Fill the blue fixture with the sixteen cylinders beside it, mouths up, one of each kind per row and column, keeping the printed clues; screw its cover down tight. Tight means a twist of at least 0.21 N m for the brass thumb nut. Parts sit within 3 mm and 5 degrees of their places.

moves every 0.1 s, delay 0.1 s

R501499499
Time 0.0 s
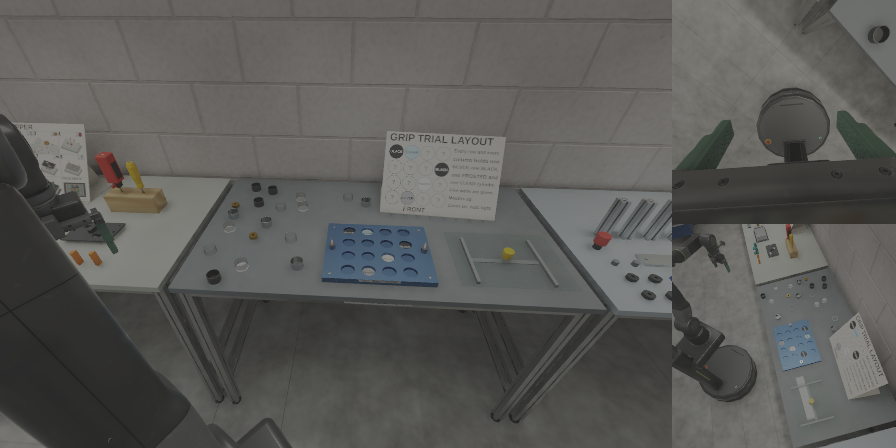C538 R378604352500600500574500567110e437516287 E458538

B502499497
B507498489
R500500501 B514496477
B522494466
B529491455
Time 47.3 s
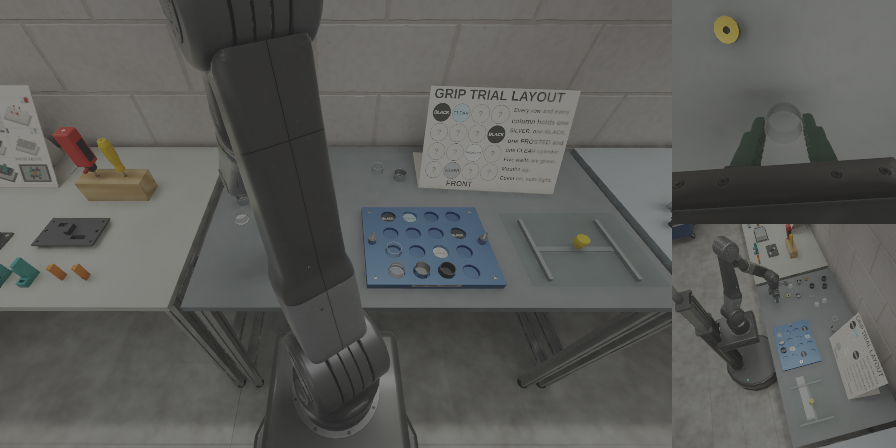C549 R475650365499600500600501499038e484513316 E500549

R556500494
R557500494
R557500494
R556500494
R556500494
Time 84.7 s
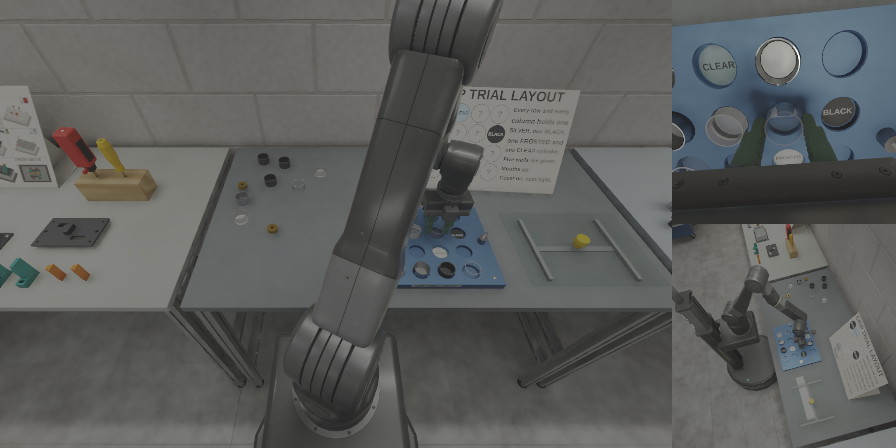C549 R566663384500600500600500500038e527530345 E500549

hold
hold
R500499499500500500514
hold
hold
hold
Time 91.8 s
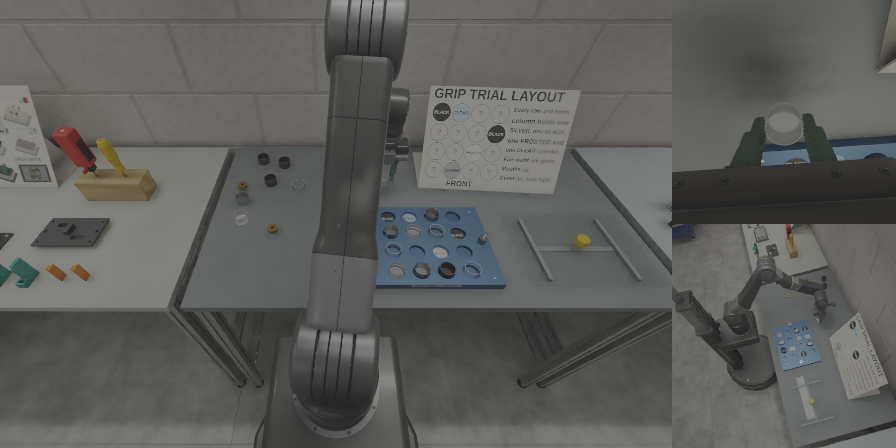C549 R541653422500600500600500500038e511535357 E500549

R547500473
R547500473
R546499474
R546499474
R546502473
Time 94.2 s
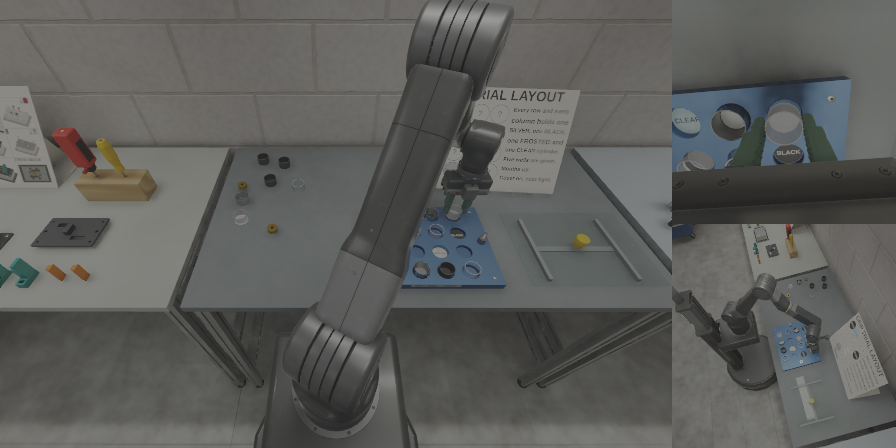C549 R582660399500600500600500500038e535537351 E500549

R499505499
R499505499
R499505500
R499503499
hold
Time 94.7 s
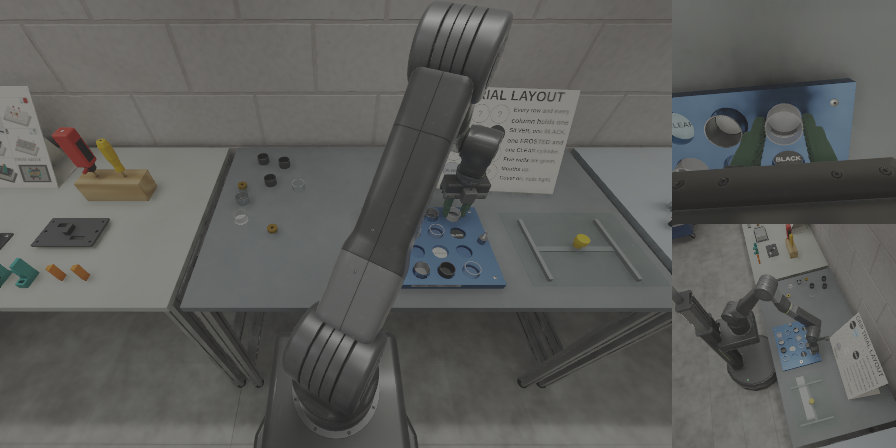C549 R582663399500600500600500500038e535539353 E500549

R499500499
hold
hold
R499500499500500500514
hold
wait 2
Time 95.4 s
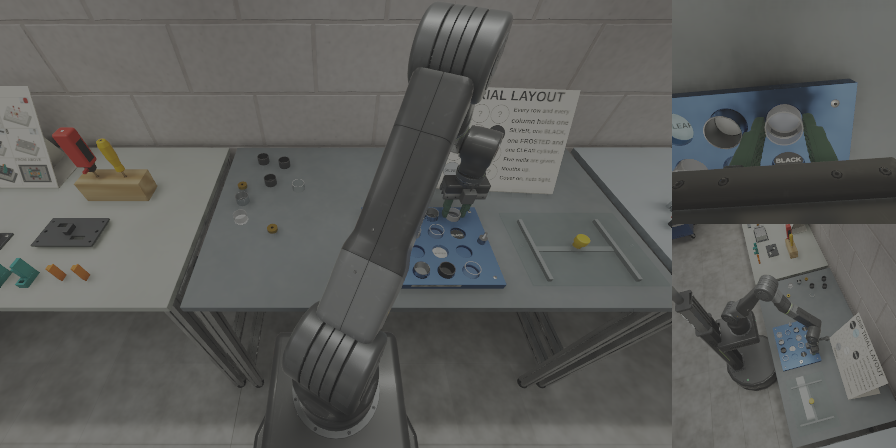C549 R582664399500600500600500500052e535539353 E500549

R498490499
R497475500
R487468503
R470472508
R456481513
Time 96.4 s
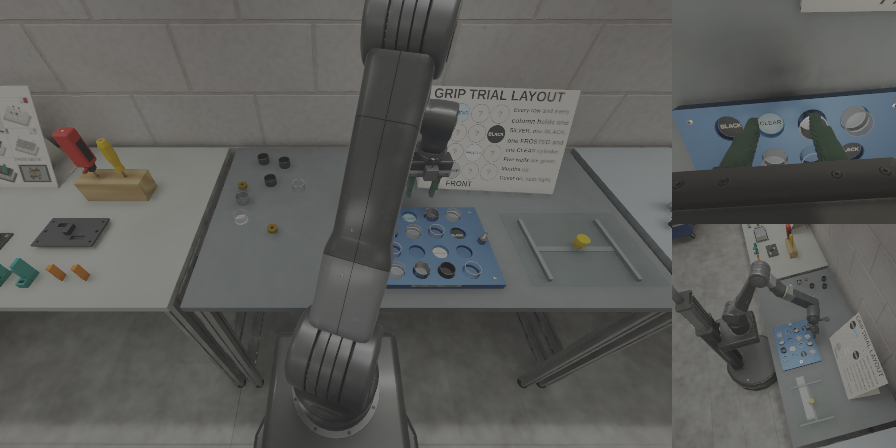C549 R548651409500600500600500499052e515530350 E500549

R449499515
R449499515
R449499515
R449499515
R449499514
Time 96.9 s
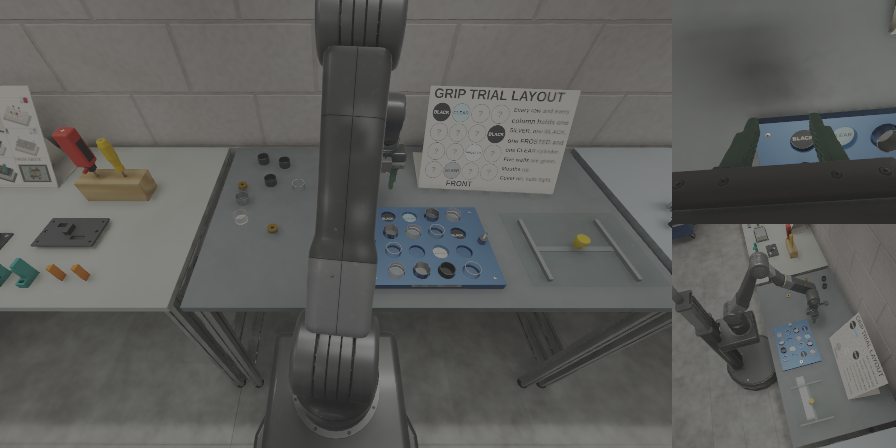C549 R524651417500600500600500500052e501530352 E500549

R449499514
R449500514
R449500515
R449499515
R449499515
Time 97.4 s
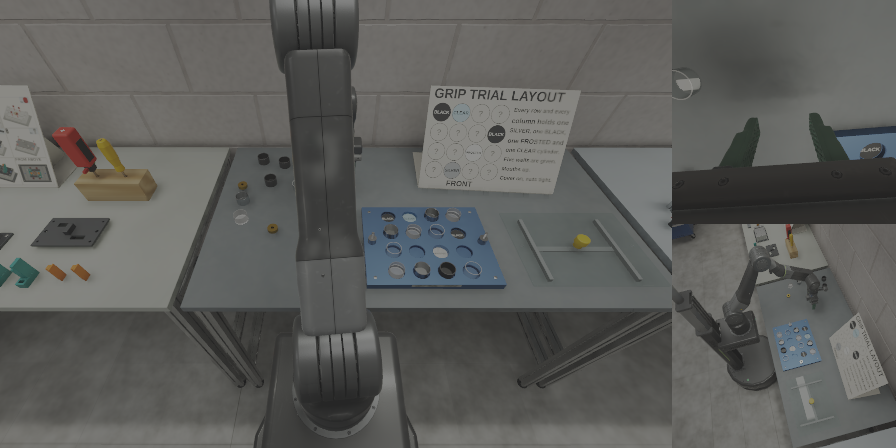C549 R496651426500600500600500499052e487533355 E500549

R450500514
R450501514
R457506512
R470514508
R484515504
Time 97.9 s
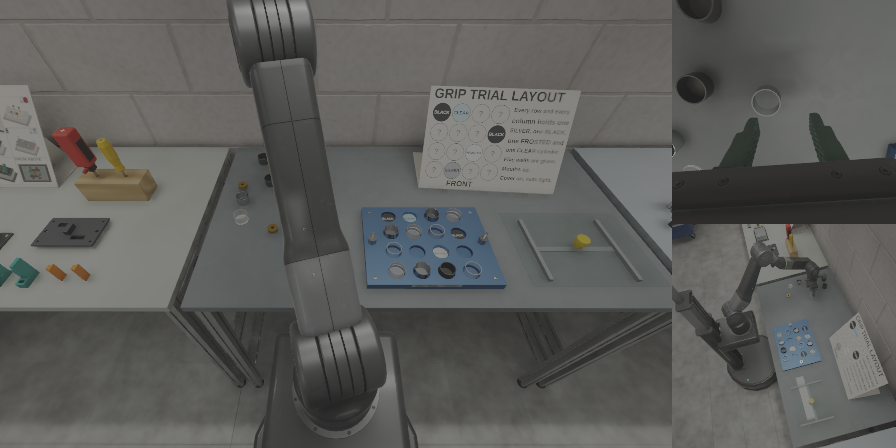C549 R471653433500600500600500500052e475539360 E500549

hold
hold
hold
hold
hold
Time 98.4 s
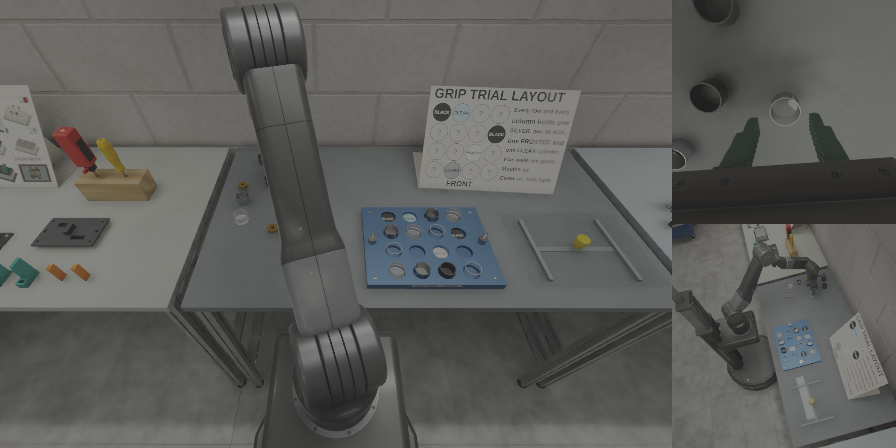C549 R468656434500600500600500500052e474540361 E500549

R502499499
hold
hold
hold
R501510499
R501520499
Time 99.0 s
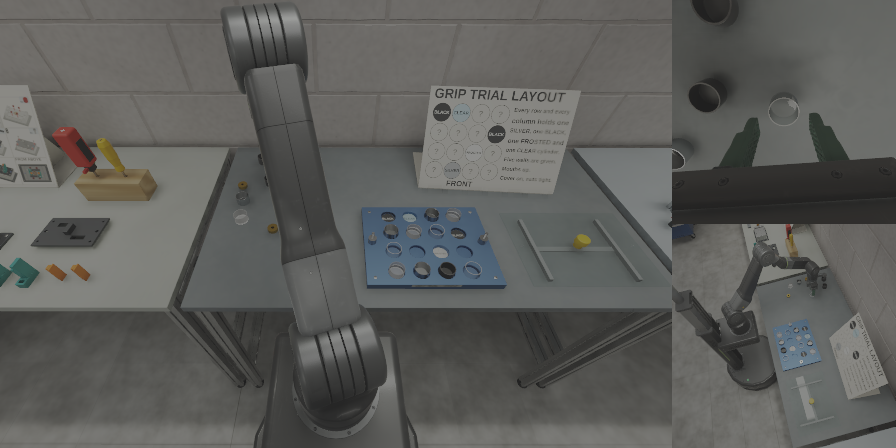C549 R469656434500600500600500500052e474541362 E500549

R501524500
R500520500
R500511499
hold
R501499499
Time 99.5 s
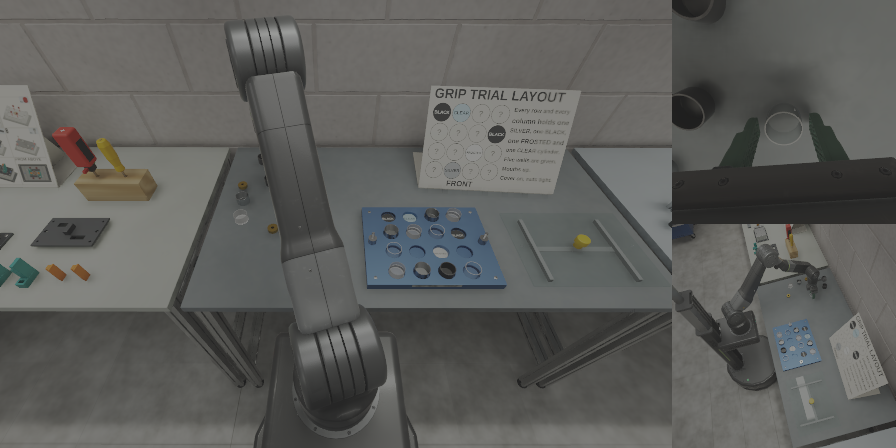C549 R469666434500600500600500500052e473545365 E500549

hold
R501499499501500500482
R500499499
R500499499500500500500
hold
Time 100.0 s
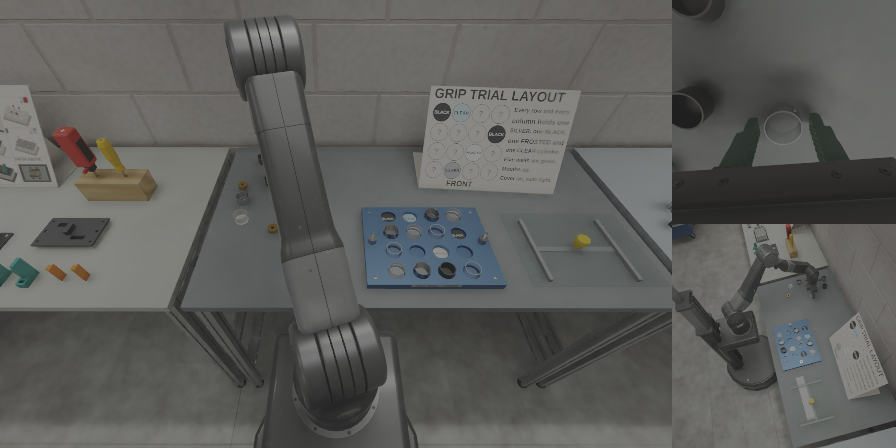C549 R469666434500600500600500500049e473545365 E500549

hold
hold
R501497499
R504484498500500500496
R511470495
R526469488
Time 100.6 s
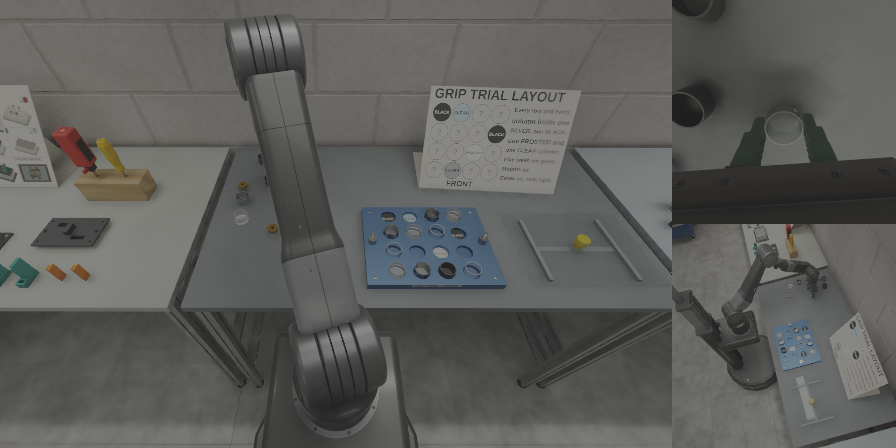C549 R471660433500600500600500500038e475541362 E500549

R540477483
R548486480
R551493478
R552498477
R551499478
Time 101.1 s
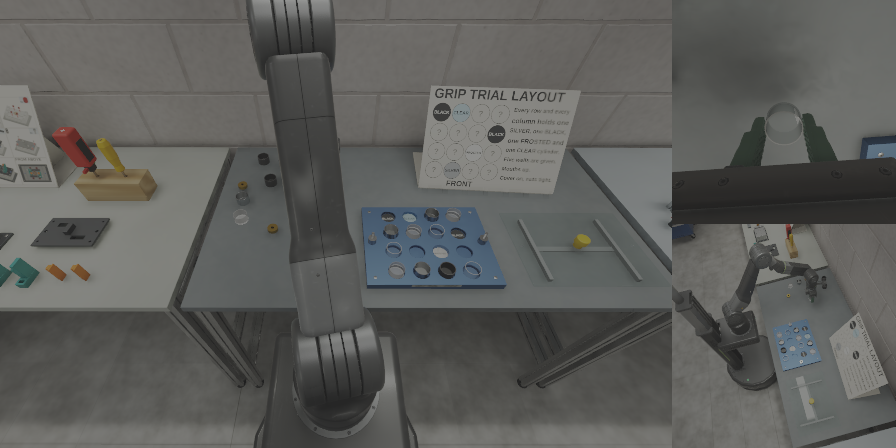C549 R493653424500600500600500500038e489532354 E500549

R551499478
R551499478
R551500477
R551499478
R551499478
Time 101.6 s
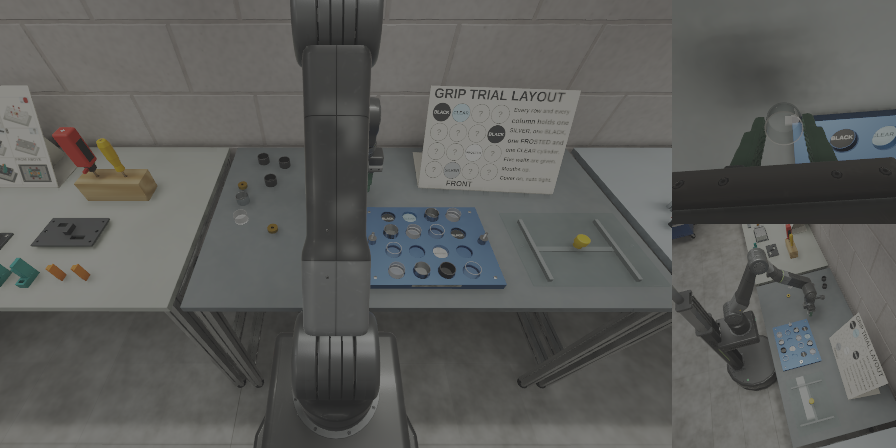C549 R523653411500600500600500500038e502528350 E500549

R551500478
R551503478
R548506479
R536512483
R523517489
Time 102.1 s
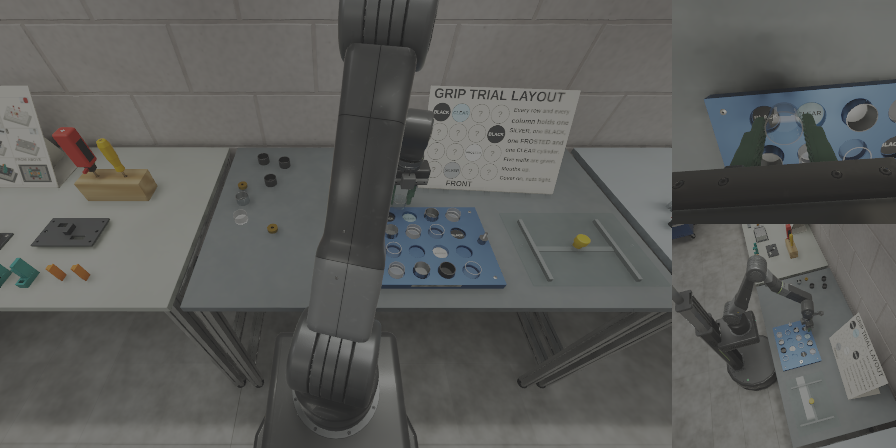C549 R547655401499600500600501499038e515528348 E500549

R511513494
hold
hold
hold
hold
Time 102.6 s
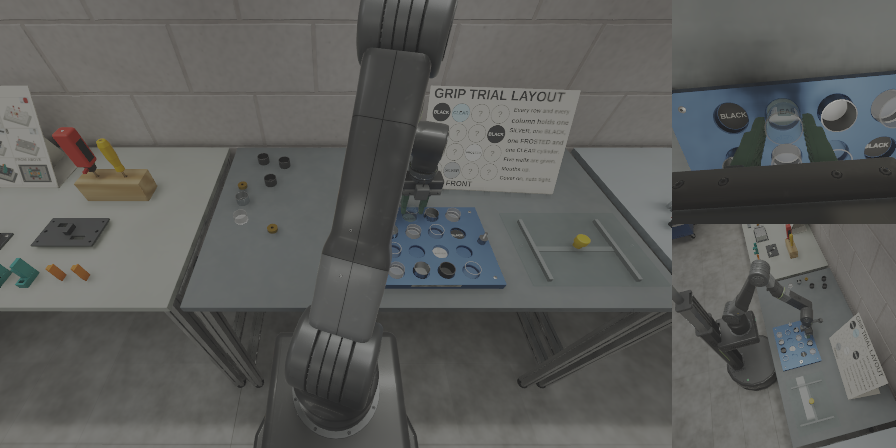C549 R551659399500600500600500500038e518530349 E500549

hold
R498499500
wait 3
R499500499
R499502499
R499504499
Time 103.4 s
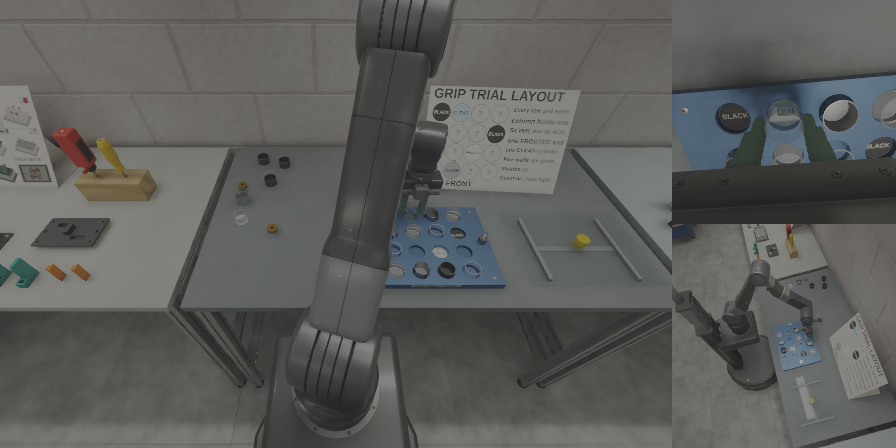C549 R551659399500600500600500500038e517530350 E500549

R500505499
R500505499
R500505498
R499505499
R499504499
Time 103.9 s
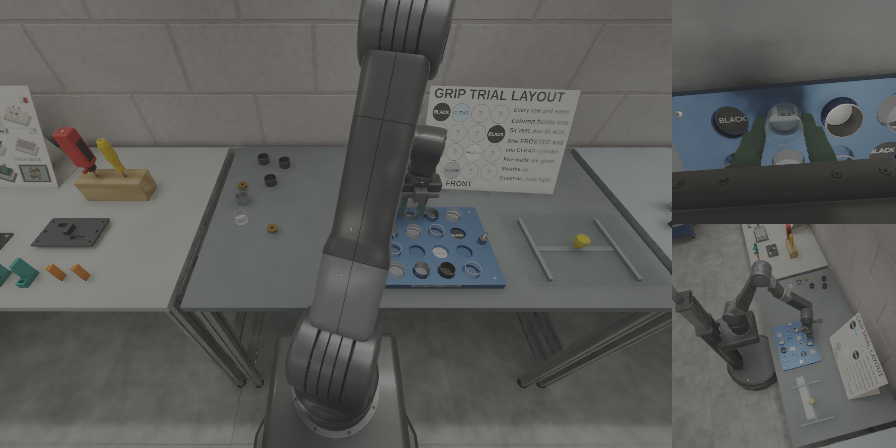C549 R551663399500600500600500500038e518532352 E500549

hold
hold
R500499499500500500514
hold
hold
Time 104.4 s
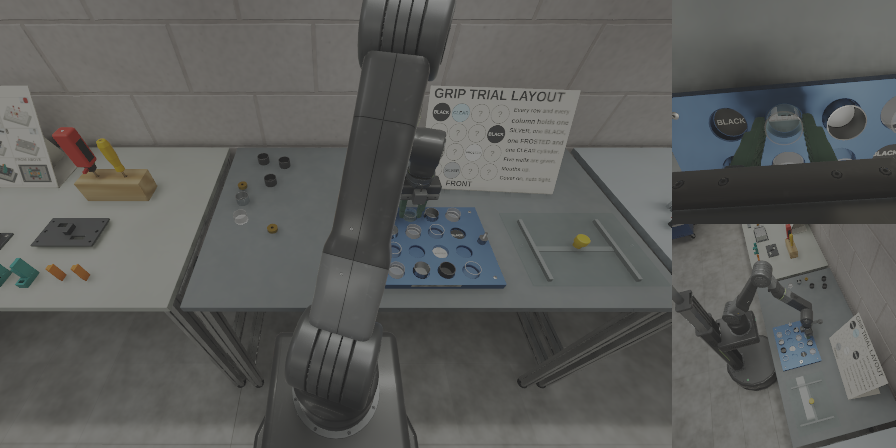C549 R551663399500600500600500500052e518532352 E500549

hold
R499497500
R497483500
R492469502
R477468508
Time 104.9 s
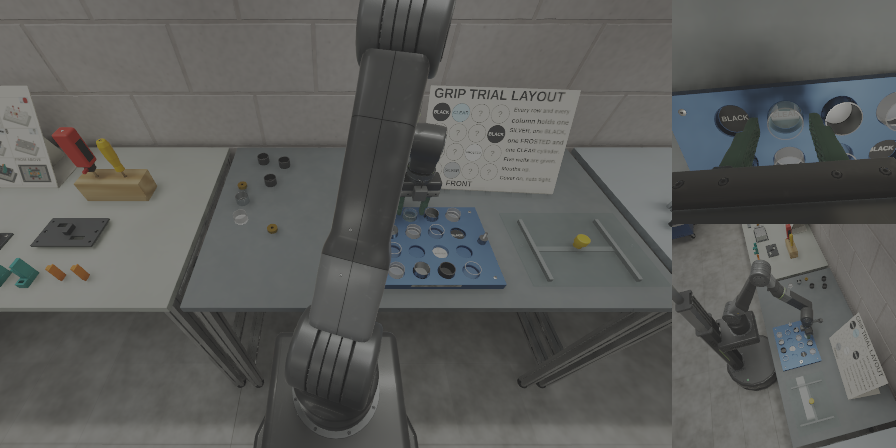C549 R549657400500600500600500500052e516529348 E500549

R461477515
R451488519
R448496519
R448500519
R448500519
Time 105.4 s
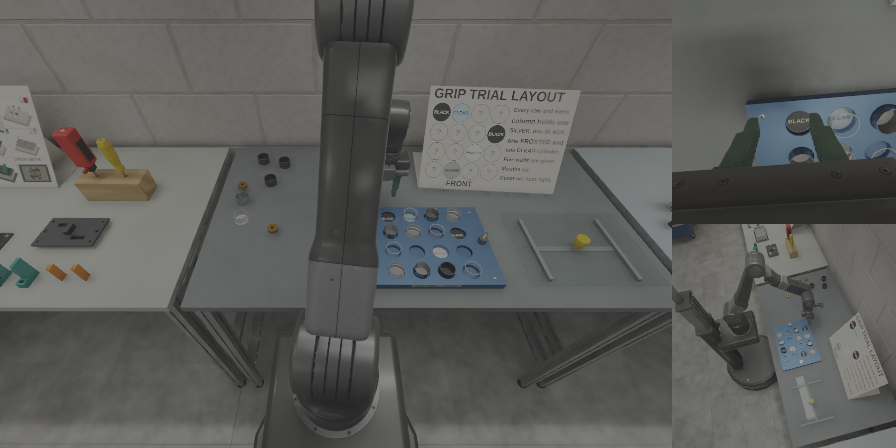C549 R522651411500600500600500499052e503527348 E500549

R448499519
R448499519
R448499519
R448500519
R448500519
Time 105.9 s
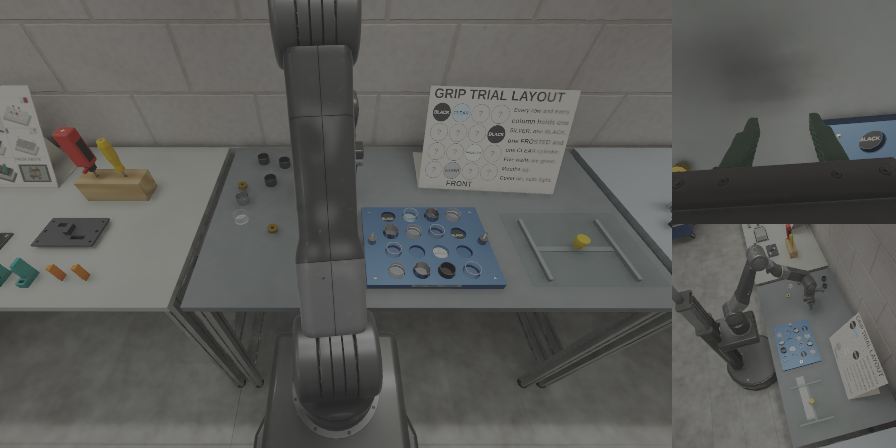C549 R497651421501600500600499499052e489530352 E500549

R448499520
R449499519
R449499519
R449499519
R448500520
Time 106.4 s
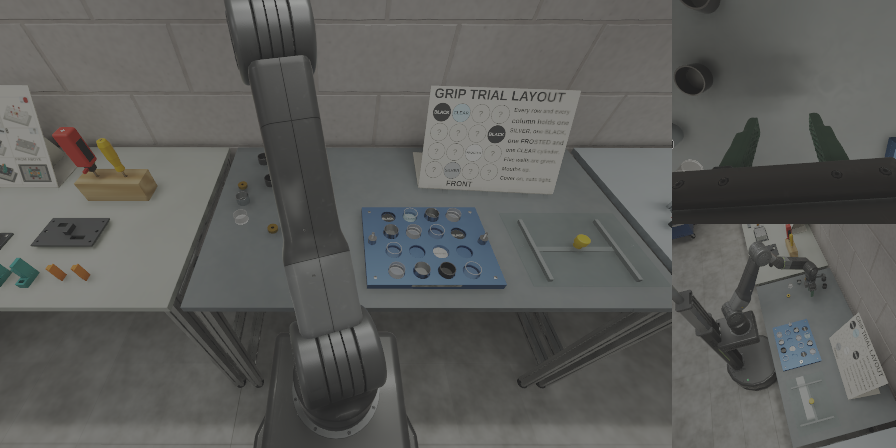C549 R469651432500600500600500499052e475537357 E500549

R448501520
R451503518
R463509514
R476515509
R489511504
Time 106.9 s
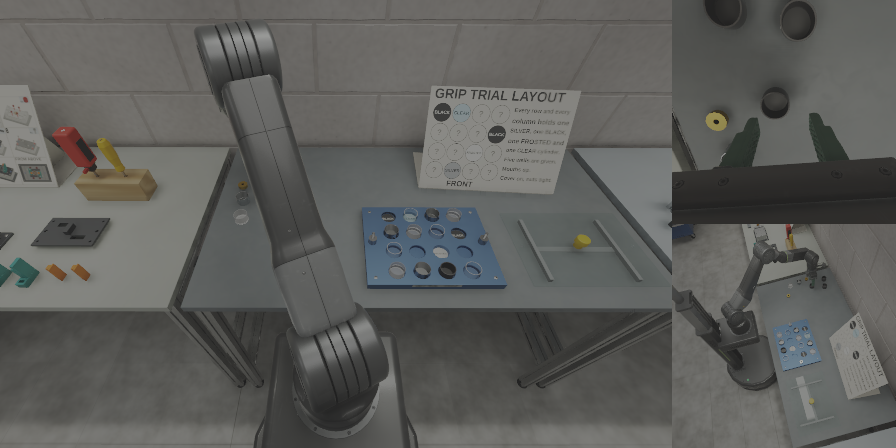C549 R446655441501600500600499500052e463548363 E500549

hold
R501499499
hold
hold
hold
R502498499
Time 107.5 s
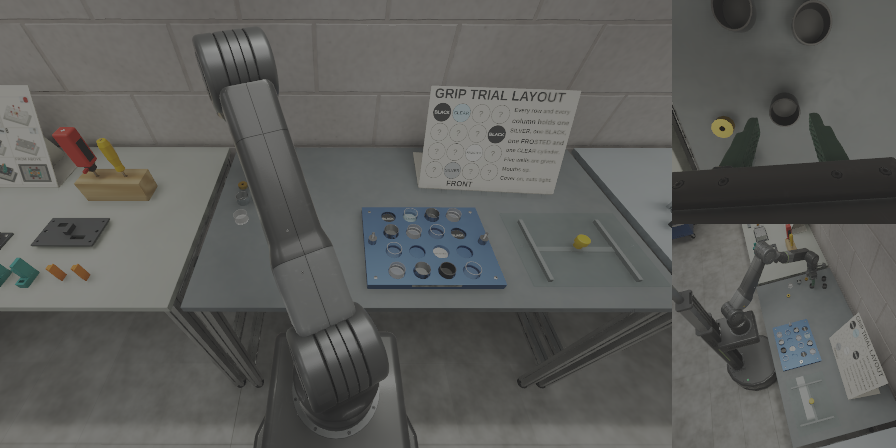C549 R445656441500600500600500500052e463548364 E500549

hold
R502499499
hold
hold
hold
R501509499
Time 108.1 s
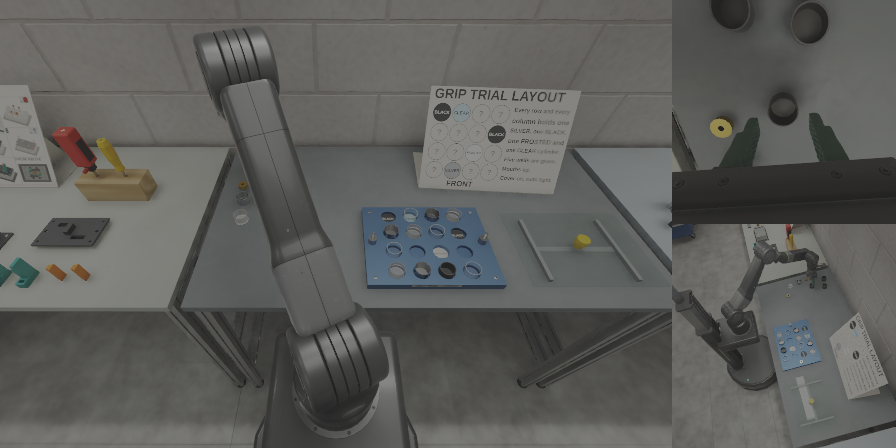C549 R446656441500600500600500500052e463548364 E500549

R501519499
R500523499
R500520499
R500511499
R501503499
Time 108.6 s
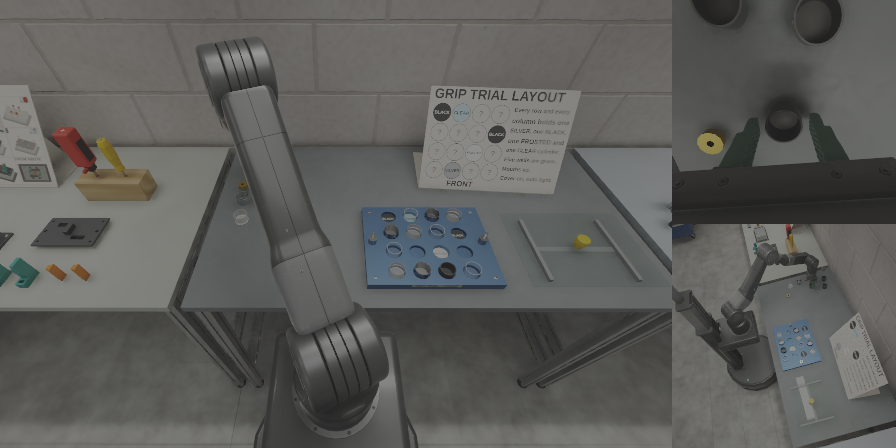C549 R446666441500600500600500500052e461553367 E500549

hold
hold
R501499499500500500482
hold
hold
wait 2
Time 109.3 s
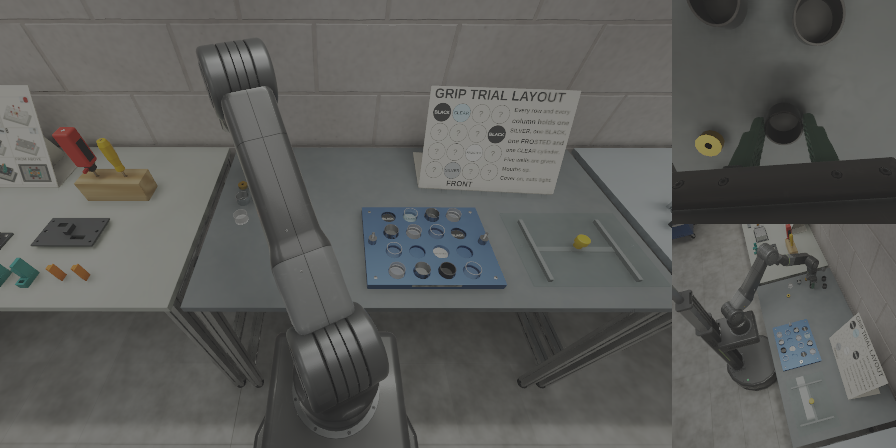C549 R446666441500600500600500500038e461553367 E500549

hold
R503491498
R506476495
R516468488
R531471479
R542481472
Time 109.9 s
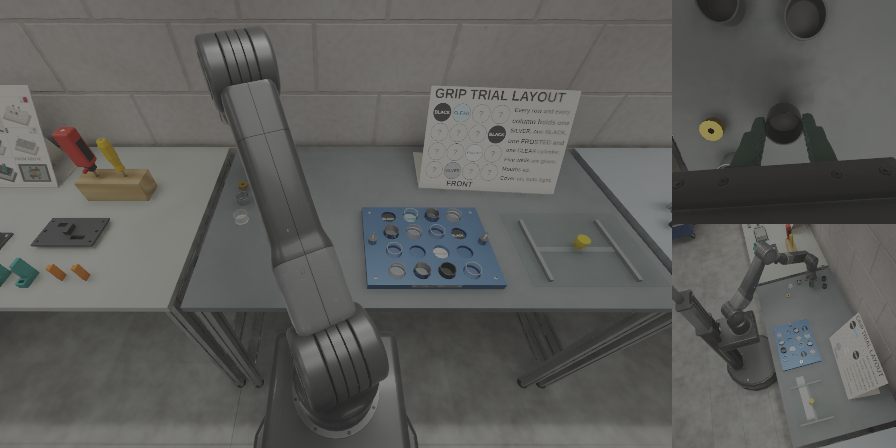C549 R450656437500600500600500500038e467543361 E500549

R546490468
R547496467
R547498468
R547499468
R547500467
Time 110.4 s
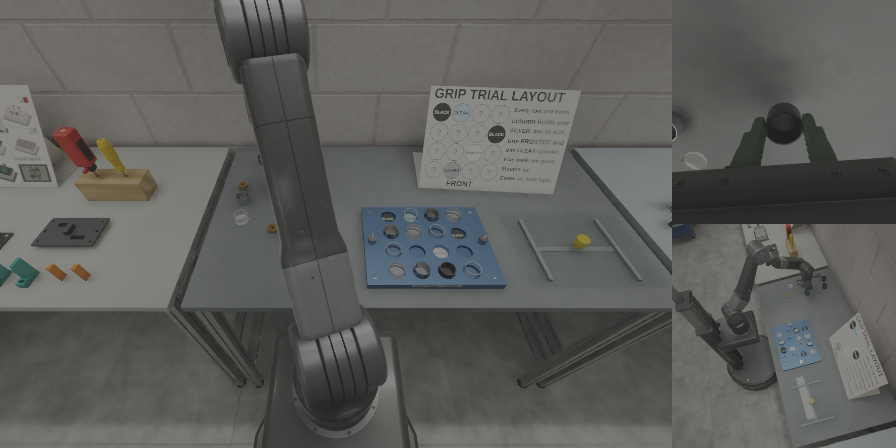C549 R475653421500600500600500500038e480531351 E500549

R547499467
R547499468
R547499468
R547500468
R546499467
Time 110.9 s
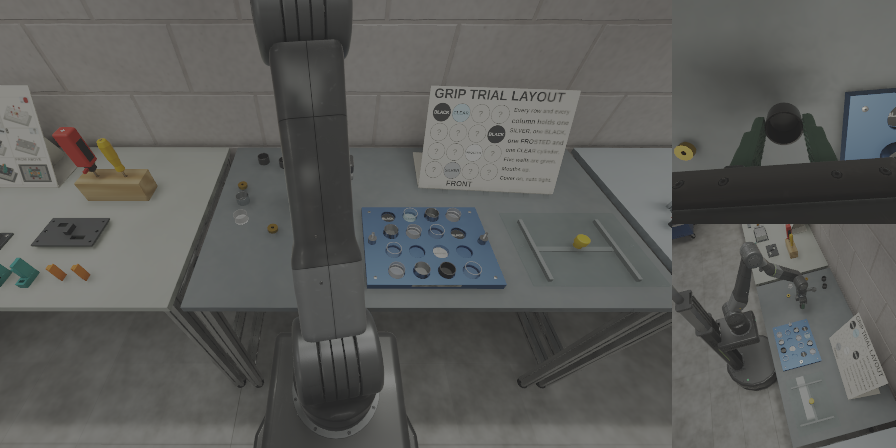C549 R500653403500600500600500500038e492523343 E500549

R546499468
R547499468
R547500467
R546500467
R546499468
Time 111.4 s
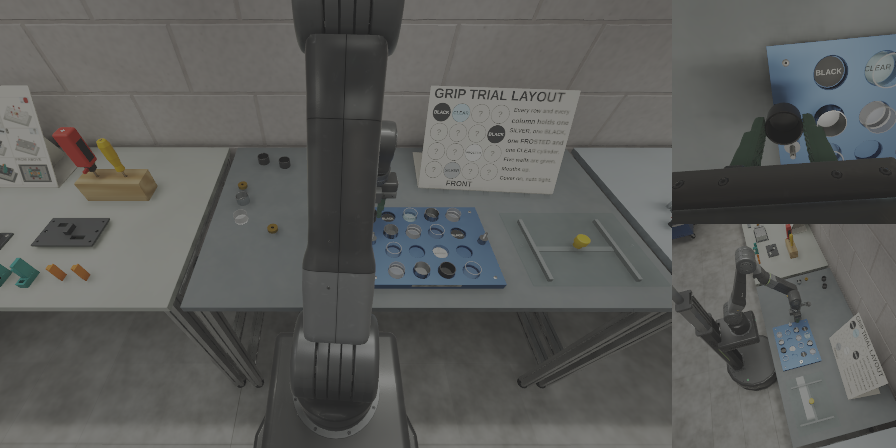C549 R525653386499600500600501500038e504519335 E500549

R546501468
R546503468
R540509473
R529516480
R516516489
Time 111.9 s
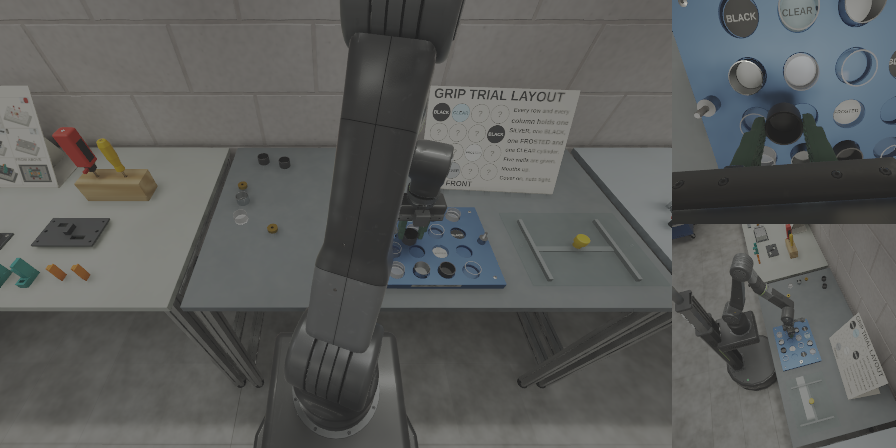C549 R548656370499600500600501499038e516520333 E500549

R506508496
hold
hold
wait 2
R499500500
R498500500
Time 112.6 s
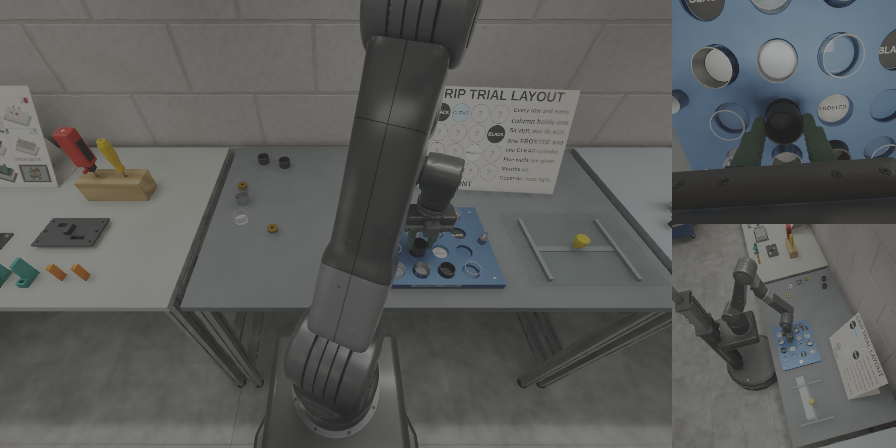C549 R551659369500600500600500500038e518521334 E500549

hold
hold
hold
R499501499
R499503499
R499504499
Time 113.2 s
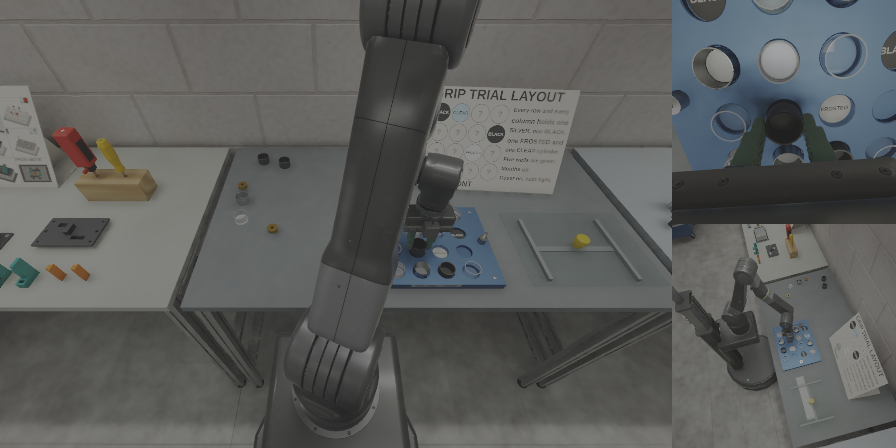C549 R551660369500600500600500500038e518521335 E500549

R500505499
R500505499
R500505499
R499505499
R499504499
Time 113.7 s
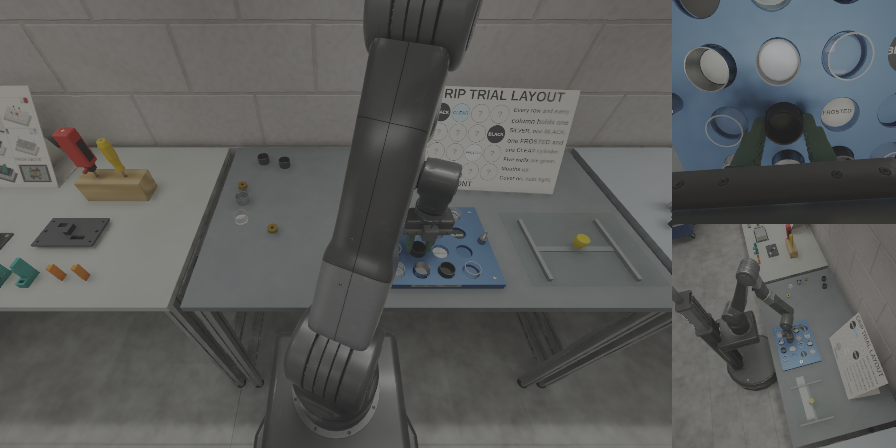C549 R551663368500600500600500500038e519523337 E500549

hold
hold
R499500499500500500514
hold
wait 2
R499497500
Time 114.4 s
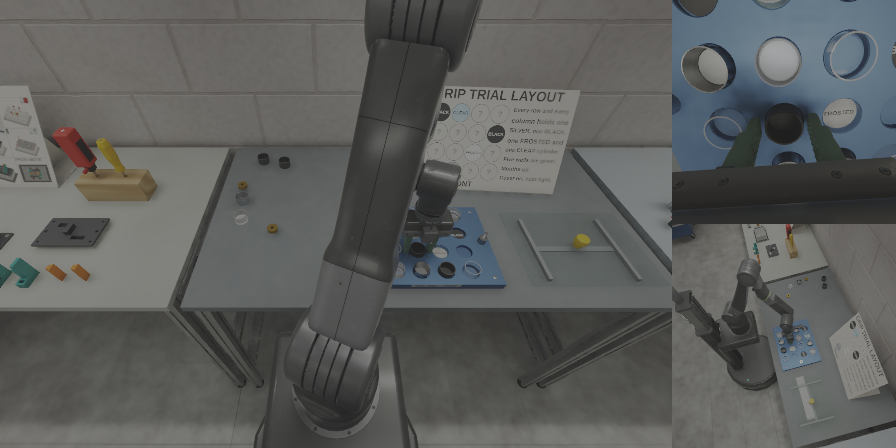C549 R551663368500600500600500500052e519523338 E500549

R498484502
R493471506
R481470517
R470478529
R463487537
